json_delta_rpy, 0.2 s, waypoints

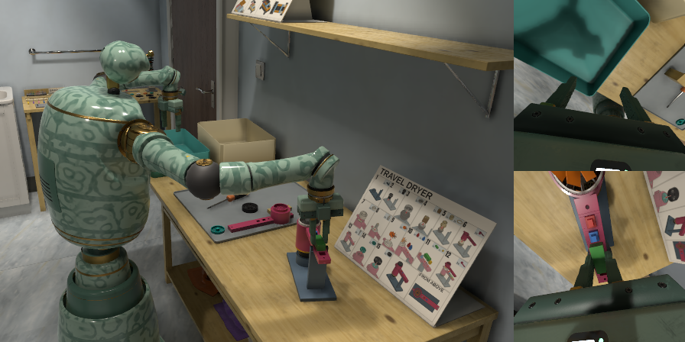R 363 -673 166, 3 -4 -100, 86 -50 5, 21. L 439 301 210, 0 0 -100, 19 -98 0, 80. Base. Camera -433 -1421 792, 57 73 -38, 80 -60 3

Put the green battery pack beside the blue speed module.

{"right": {"position": {"x": 1.7, "y": -1.7, "z": -2.5}, "rotation": {"roll": 2.3, "pitch": 1.7, "yaw": 0.0}, "grip": 0.14}, "left": {"position": {"x": -0.1, "y": 0.3, "z": 0.0}, "rotation": {"roll": -0.1, "pitch": -0.1, "yaw": 0.0}}}
